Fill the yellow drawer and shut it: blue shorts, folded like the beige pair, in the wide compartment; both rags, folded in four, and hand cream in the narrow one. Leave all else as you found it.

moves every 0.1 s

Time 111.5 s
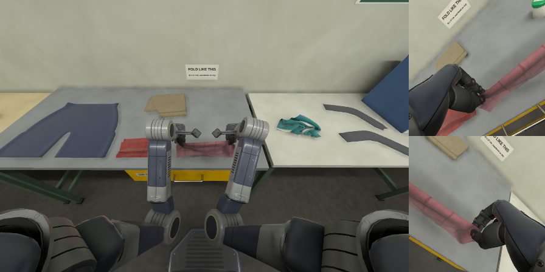C550 R534624346499600500491500600000t516542622i521556625m504556625r487551621l472553610e518620263 L478624346500600500492500400000t518463624i524451625m504451625r487453622l473451609e471627265 E500550

hold
hold
R500501494498500500500 L500501494498500500500
R500503489495501500500 L500504490495500500500
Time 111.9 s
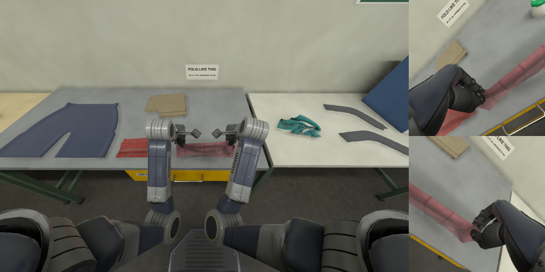C550 R533625344499600498491502600000t516542622i521556625m504556625r487551621l472553610e518620263 L478625344500600498492498400000t518463624i524451625m504451625r487453622l473451609e471627265 E500550

R500506488492501499500 L500507489491501500500
R500509490490501499500t501514495 L500509491489501500500
R500511497491500500500 L500511498491501500500
R501513505494500500500i499489496m500496498 L500513506494500500500
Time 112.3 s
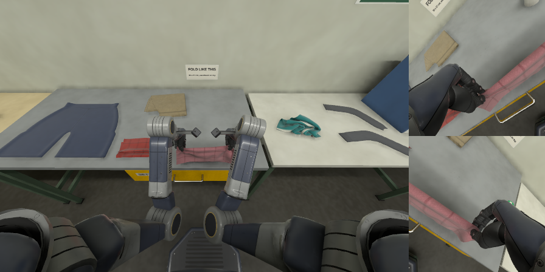C550 R534629342500599485492515599000t516542623i521556625m504556625r487551621l472553610e518619264 L478629342500599485490485402000t518463624i524451625m504451625r487453622l473451609e472626268 E500550

R500514512495500500500 L500514512495500500500
R500515516496500500500r500499500l500499500 L500515516496500500500
R500514517496500500500i500488496 L500514517497500500500
R500513517497500500500 L500513516497500500500
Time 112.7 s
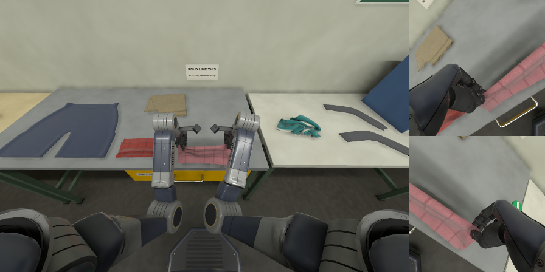C550 R533636348500598478492522597000t516542623i521556625m504556625r487550621l472552610e518616269 L478636349500598478490478403000t518463624i524451625m504451625r487453622l473451609e473624271 E500550

R501511516498500500500 L500511516497500500500
R501511516498500500500t501515494m500495498 L500511516497500500500
R500511517497500500500 L500511517498500500500
R500511517497500500500 L500511517498500500500
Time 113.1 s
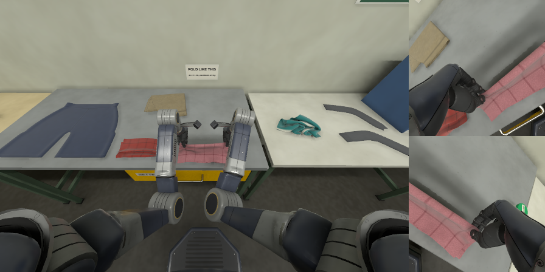C550 R534641356500596473492527596000t516541623i521555625m504555625r487550621l472552609e518614275 L479641356500596473490474404000t518463624i524451625m504451625r487453622l473451609e473622277 E500550

R500511516498500500500i499488496 L500511516498500500500
R500512515498500500500e501491513 L500512515498500500500
R501513515498500500500e501490514 L500512515497500501500
R500513515498500500500r500499500l500499500 L500512516497500500500
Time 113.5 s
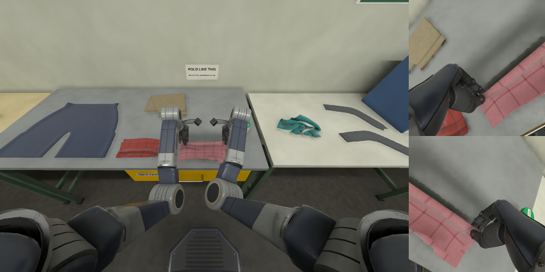C550 R534646362500595470492530595000t516541623i521555626m504555625r487550621l472552609e519610281 L479646362499595469490469405000t518463624i524451625m504451625r487453622l473451609e474618282 E500550

R501513515497500500500 L500513516498500500500
R501511516497500500500 L499512516498499500500
R500510517497501500500 L500510516497500500500
R500509517497501500500 L500509516497500500500
